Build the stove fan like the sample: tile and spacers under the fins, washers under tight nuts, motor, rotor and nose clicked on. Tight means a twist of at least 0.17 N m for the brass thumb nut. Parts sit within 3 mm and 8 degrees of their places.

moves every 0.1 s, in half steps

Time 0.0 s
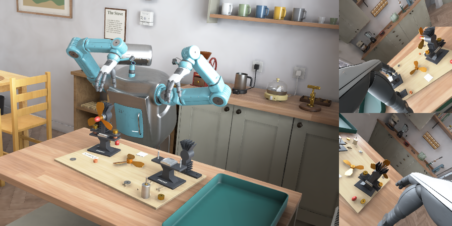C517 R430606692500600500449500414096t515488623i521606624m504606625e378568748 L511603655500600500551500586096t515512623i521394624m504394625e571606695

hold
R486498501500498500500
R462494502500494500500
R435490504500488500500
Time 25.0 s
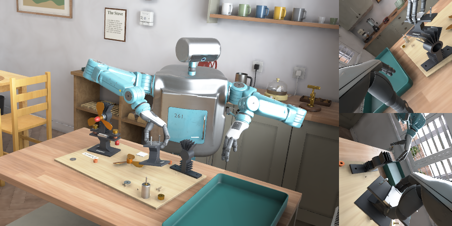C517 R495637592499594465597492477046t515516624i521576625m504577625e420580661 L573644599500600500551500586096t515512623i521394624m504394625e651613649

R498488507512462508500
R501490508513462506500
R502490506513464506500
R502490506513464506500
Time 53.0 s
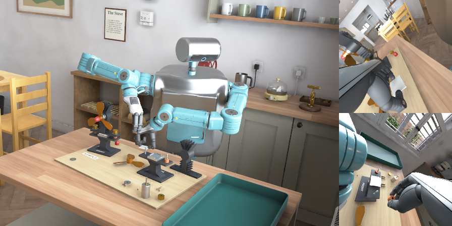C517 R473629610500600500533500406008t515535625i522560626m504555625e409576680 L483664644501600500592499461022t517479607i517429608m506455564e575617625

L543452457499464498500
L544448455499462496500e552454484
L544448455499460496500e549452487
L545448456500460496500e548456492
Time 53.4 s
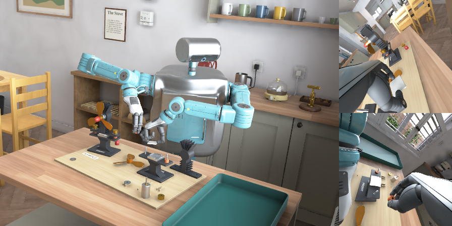C517 R473629610500600500533500406008t515535625i522560626m504555625e409577680 L492653635502600499599497487022t517479607i517429608m506455564e586608622

L545446456503462497500e548462496
R502502499500504500500 L543444457506462500500e547464499
R508508499500514500500 L544446455507462502500
R516516496500526500500e516482481 L546448454507462502500
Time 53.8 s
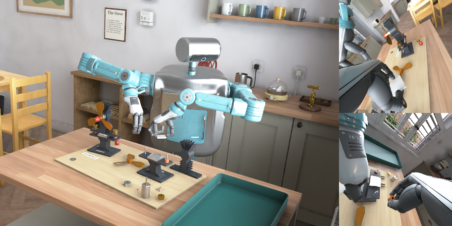C517 R474630610500600500529500404008t515535625i522560626m504555625e410576679 L502642626503600503599497515022t517479607i517429608m506455564e596601621

R523524493500538500500e529476465 L548454453505462502500
R529528491497548499500e541474452 L548460453503462501500
R533530491497554499500e551470443 L550468448500462500500
R533526491497554499500 L550476448498460501500
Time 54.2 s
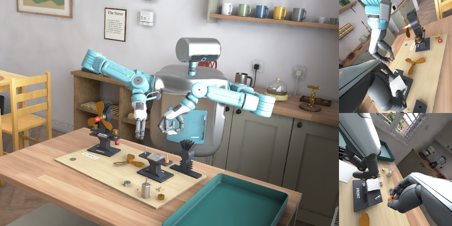C517 R479635608500600499498499400008t515535625i522560626m504555625e418570670 L512633616500600506591497542022t517479607i517429608m506455564e606596623

R531522492499548498500 L552480445496460500500
R525520492499540498500 L553484445495462498500
R516520496500530500500 L553488445495464498500
R508518499498520501500 L552492445495466498500
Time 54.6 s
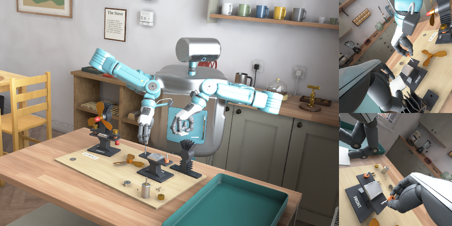C517 R485640607500600498469499405008t515535625i522560626m504555625e429568660 L523630605499600503576499565022t517479607i517429608m506455564e614593625

R504512499498512501500 L547494451495470498500
R500506500500504500500 L541494456497474497500
L532494466497480499500
L523496476499486498500
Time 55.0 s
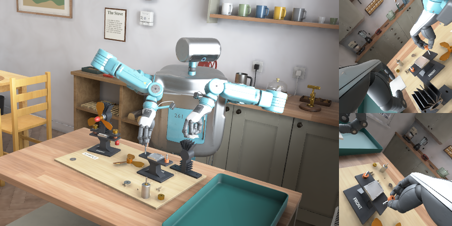C517 R485641606500600498464498407008t515535625i522560626m504555625e430568658 L532629595500600500562500579022t517479607i517429608m506455564e619592626

L512498487500492500500t499497499
Le501492502
hold
hold
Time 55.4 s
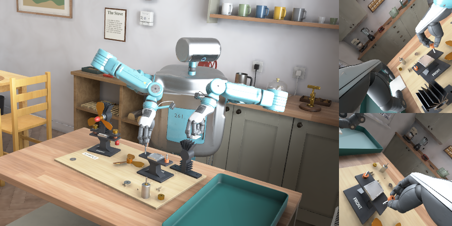C517 R485641607500600498464498407008t515535625i522560626m504555625e430568658 L534628594500600500559500581022t516479607i517429608m506455564e619591627

hold
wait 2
R500504500501500502500
R500510500
R500516500501500502500
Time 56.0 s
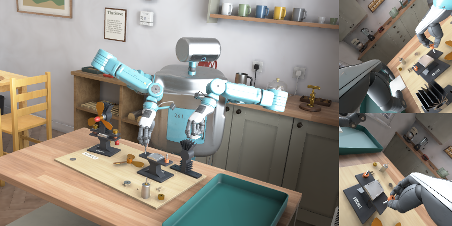C517 R485642606500600498464498407008t515535625i522560626m504555625e431569658 L534628594500600500559500581022t516479607i517429608m506455564e619591627

R501520502
R501526502
R500530500
R500530500e505512490
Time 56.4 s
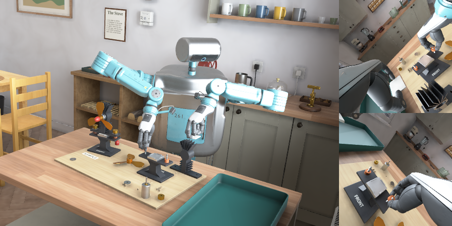C517 R485647607499600498464498407008t515535625i522560626m504555625e431571656 L534628594500600500559500581022t516479607i517429608m506455564e619591627

R500528500e507508491
R500518500
hold
hold
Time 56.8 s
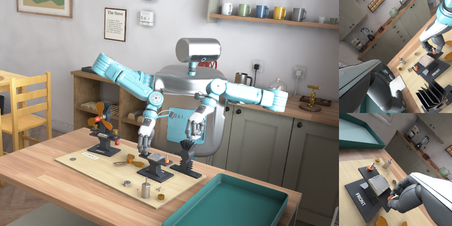C517 R485651607499600498464498407008t515535624i522560626m504555625e432572654 L534628594500600500559500581022t516479607i517429608m506455564e619591627

hold
hold
Rt501506499i499494499
Rt500499500i500499500m500499500
Ri500501500m500501500
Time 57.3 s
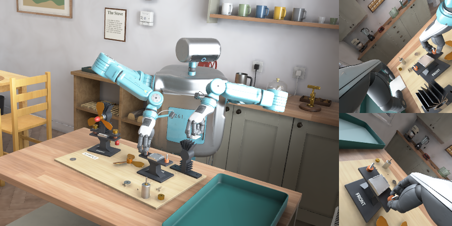C517 R485651607499600498464498407010t515533625i522561626m504555625e432572654 L534628594500600500559500581022t516479607i517429608m506455564e619591627

Rt500499500i500502500m500502500
Rt500499500m500503500
Rt500497500i500503500m500504500
Rt500491499i500507499m500510500
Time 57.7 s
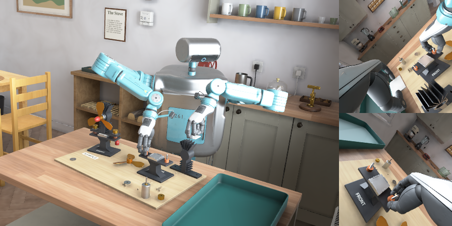C517 R485651607499600498464498407016t515531625i522564626m504560625e432572654 L534628594500600500559500581022t516479607i517429608m506455564e619591627

Rt500493499i500505499m500509500
Rt500496500i499503499
hold
R500492500
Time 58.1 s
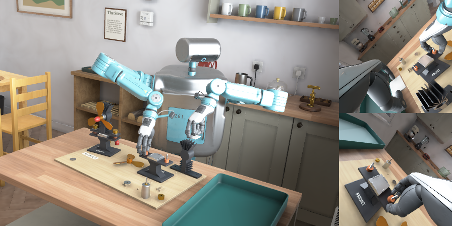C517 R485651607499600498464498407028t515525624i521568625m504567625e432572654 L534628594500600500559500581022t516479607i517429608m506455564e619591627

R500476500t500501500
R500462500
R501454502
R498456501500496500500
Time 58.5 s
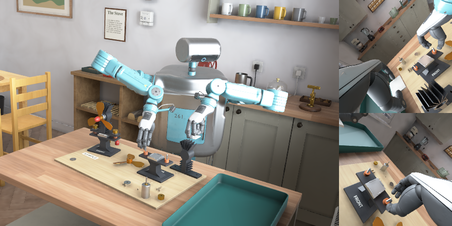C517 R485643607499600498464498407027t515526624i521568625m504567625e431569657 L534628594500600500559500581022t516479607i517429608m506455564e619591627

R498464501500488500500
R492474501501480502500 L489504500499500498500
R484480504500472500500e466498535 L468512502502500493500
R479482506502466499500 L445520502507498491500
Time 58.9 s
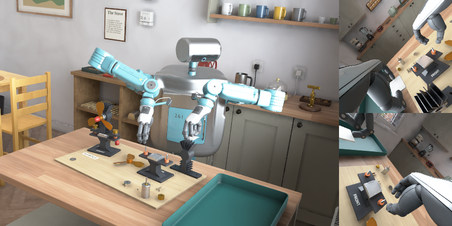C517 R483637607499600498480498402027t515526624i521568625m504567625e426568662 L530630594503600502559497581022t516479607i517429608m506455564e616591626

R475484508502464499500 L425524500511492489500
R474484506502464499500 L415530501512490497500
R476480505502464499500 L409534508506494510500
R479478506500464500500 L411538514498500518500e446526493
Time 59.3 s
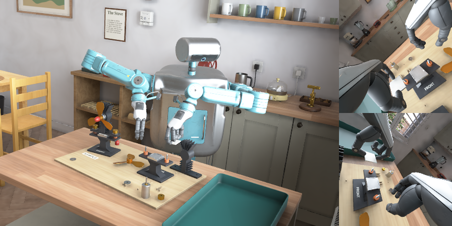C517 R478634609500600500506500400027t515526624i521568625m504567625e416571672 L512636595501600508555492583022t516479607i517429608m506455564e599593622

R481478505500466500500 L418542515494506517500e455528496
R482482503500470500500 L430546514492508514500
R484484504502474499500 L449550512494508511500
R489488504502480499500 L466544507495506509500
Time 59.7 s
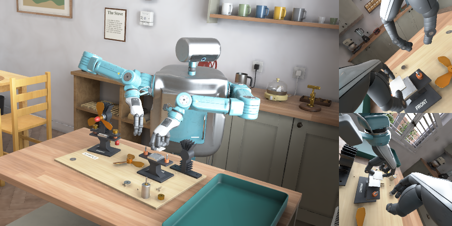C517 R474630610500600500527500404027t515526624i521568625m504567625e411575678 L498646597493600504559501580022t516479607i517429608m506455564e590600621

R493490503500484500500 L483538505
R494494500 L494526502499502503500
R498498501501496502500 L500512500
R500500500
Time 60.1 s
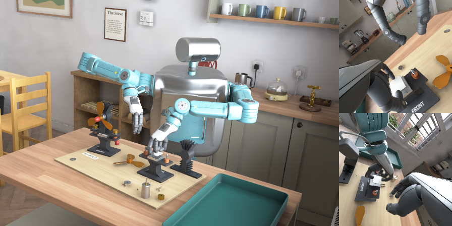C517 R473629610500600500532500405027t515526624i521568625m504567625e410576680 L497651598491600503560503580022t516479607i517429608m506455564e589604621

hold
hold
hold
L500502500502498499500
L501506502506496498500
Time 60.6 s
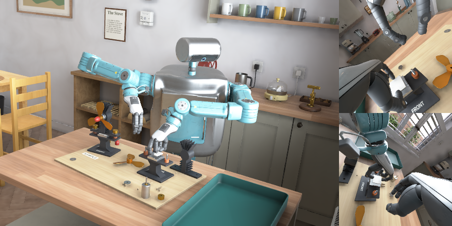C517 R473629610499600500532500405027t515526624i521568625m504567625e410576680 L497651598492600504560502580022t516479607i517429608m506455564e589604621

L501510502
L500510500502498499500
L500508500
hold
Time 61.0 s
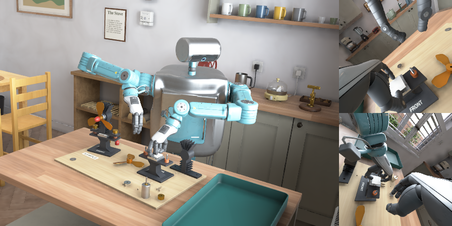C517 R473629610499600500532500405027t515526624i521568625m504567625e410576680 L497653598492600505559500581022t516479607i517429608m506455564e589605621

hold
hold
Lt499498500i500503499
Lt501500500i500501500
Lt500501500i500499500
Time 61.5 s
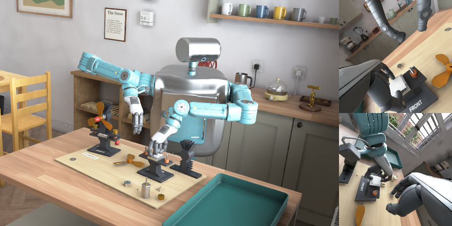C517 R473629610499600500532500405027t515526624i521568625m504567625e410576680 L497653598492600505559500581022t516479607i517429608m506455564e589605621

Lt500502500i500498500
Lt500503500i500496500m500500501
Lt499504500i499495500m500501505
Lm500500506
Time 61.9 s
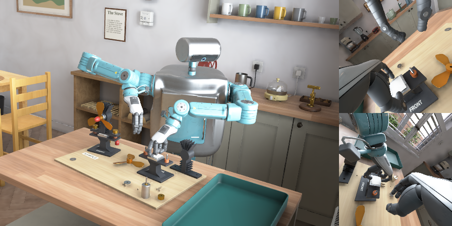C517 R473629610499600500532500405027t515526624i521568625m504567625e410576680 L497653598492600505559500581028t516483607i516424608m506456568e589605621

Lt500501500m500500506
Lm500501505
hold
L500490500
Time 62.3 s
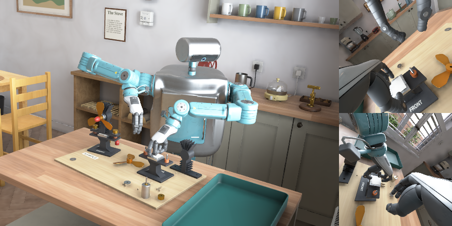C517 R473629610499600500532500405027t515526624i521568625m504567625e410576680 L497653598492600505559500581029t516483607i516423608m506457573e589605621

L502474499m500500501
L502462499498502501500
L502458499496506500500e504470500
L506458504490514497500
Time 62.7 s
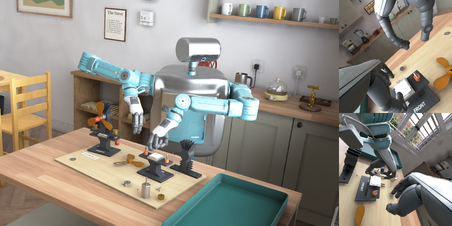C517 R473629610499600500532500405027t515526624i521568625m504567625e410576680 L497645598492600503561502579029t516483607i516423608m506457574e589601621

L514454509483524496500
L526454518477534496500
L541454527473542496500
L549460532472546494500
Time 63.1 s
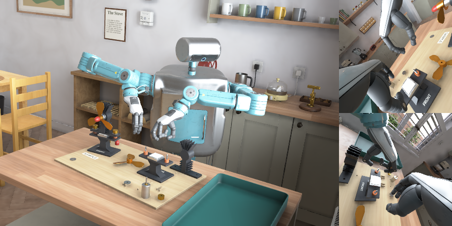C517 R473629610499600500532500405027t515526624i521568625m504567625e410576680 L504635602494599487579512559029t516483607i516423608m506457574e597595622

L554470533472548494500
L550478528474548493500
L544486524473548491500e559488513
L535490518473546491500e553490514
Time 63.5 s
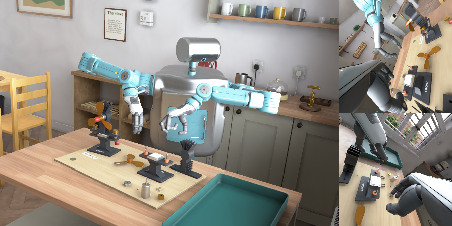C517 R473629610499600500532500405027t515526624i521568625m504567625e410576680 L513631607492595469595516526029t516483607i516423608m506457574e612593624

L530496512473546491500e542492514
L526498507471546492500
L526500507472546494500
L529500508471546496500
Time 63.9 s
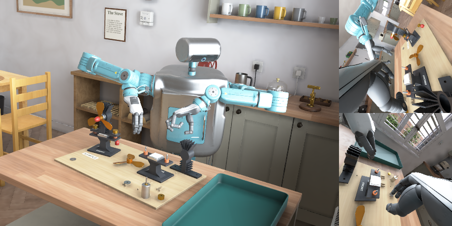C517 R473629610499600500532500405027t515526624i521568625m504567625e410576680 L519630608484587454599513490029t516483607i516423608m506457574e621592627

L533498508470546499500
L536498510470546499500
L538496509472544500500
L536496510476540499500
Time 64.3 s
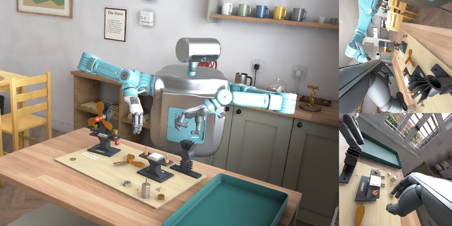C517 R473629610499600500532500405027t515526624i521568625m504567625e410576680 L526629610467577445590507457029t516483607i516423608m506457574e632595632

L531496507478534500500
L524496508482526498500
L519498505488520498500
L512498504493514498500
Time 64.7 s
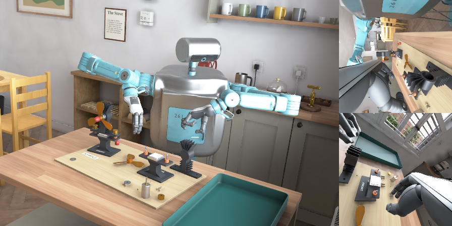C517 R473629610499600500532500405027t515526624i521568625m504567625e410576680 L530628611458571443581501441029t516483607i516423608m506457574e638597636

hold
hold
hold
Lt500501501i500499502m500500501
Lt501505508i500493510m499499512
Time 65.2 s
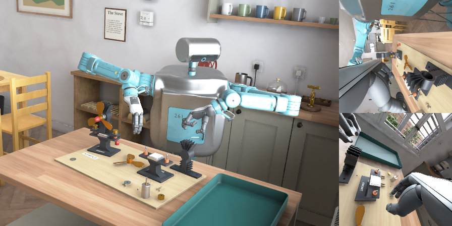C517 R473629610499600500532500405027t515526624i521568625m504567625e410576680 L530628611457571444580501440030t516484608i516422610m506457575e639597636

Lt502514515i502482516m498486535
Lt500523514i503478513m498463546
Lt500522507i505484505m499443535
Li504491500m500452515
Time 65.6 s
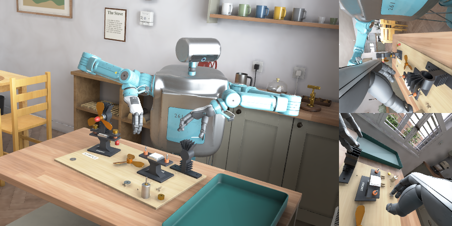C517 R473629610499600500532500405027t515526624i521568625m504567625e410576680 L530628611457571444580501440089t517509624i520398625m504411626e639597636

Lt498506499m500472501
Lm500490499
hold
hold
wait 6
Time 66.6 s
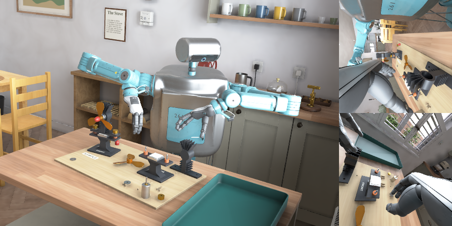C517 R473629610499600500532500405027t515526624i521568625m504567625e410576680 L530628611457571444580501440096t515512623i521394624m504394625e639597636

L508502516498502494500t500494501i500505501m500502500
L518508534497504493500t500488501i500511501m500507500e516488513
L526524545496500495500t500484501i500515501m500512500e530498522
L530540544498494501500t500486500i500512500m500512500e537510528
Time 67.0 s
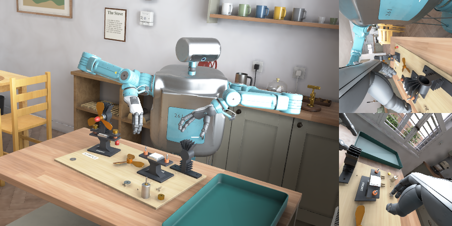C517 R473629610499600500532500405027t515526624i521568625m504567625e410576680 L534630617459571442579497439082t515500624i521406625m504401625e642596639

L524552529501496504500t500494500i500510500m500512500
L514552509503500503500t500495500i500504500m500510500
L504544499i500503500m500505500
L497532493t500496500m500500499
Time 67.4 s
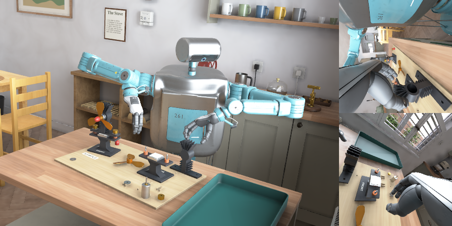C517 R473629610499600500532500405027t515526624i521568625m504567625e410576680 L537640620459571443581499441063t515492624i521415625m504414625e646602642

L498518494t500488500i500507500m500502500
Lt500500501i500501500m500502500
Lt500503500i500499500
Li500497500
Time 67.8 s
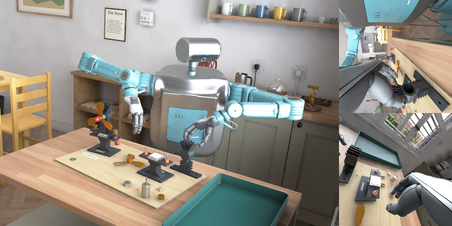C517 R473629610499600500532500405027t515526624i521568625m504567625e410576680 L537643620459571443580499441058t515489625i521417625m504415625e645603642

hold
hold
L490510491501500502500
L482522481
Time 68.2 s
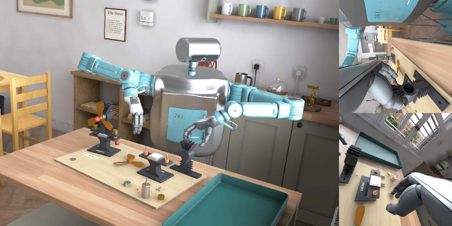C517 R473629610499600500532500405027t515526624i521568625m504567625e410576680 L536643619458571443580499441060t515491624i521416625m504415625e645603641

L477532475501500502500
L479534474
L482530477
L486524482
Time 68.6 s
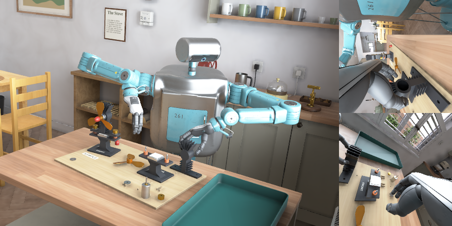C517 R473629610499600500532500405027t515526624i521568625m504567625e410576680 L532650614458571443580500441060t515491624i521416625m504415625e640607638

L490518487
L492514490
L495508493
hold
